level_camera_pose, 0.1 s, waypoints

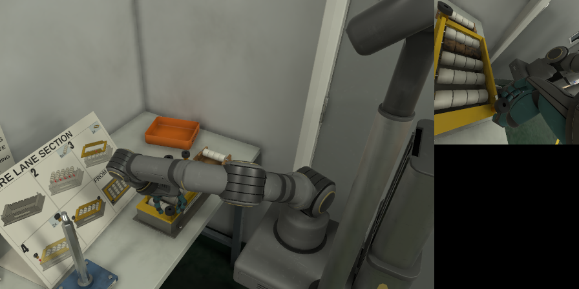R -115 729 702, 0 100 0, 98 0 21, 35, tips 12 15 105, 20 63 106, 5 63 106. Base. Camera 1582, 2 58 82, 100 -3 0
R471682426500600500598500521035t500500500i500500500m500500500 B500500500

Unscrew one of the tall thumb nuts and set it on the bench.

R471682425500600500597500526025t500504500i500493500m500494500 B501500500
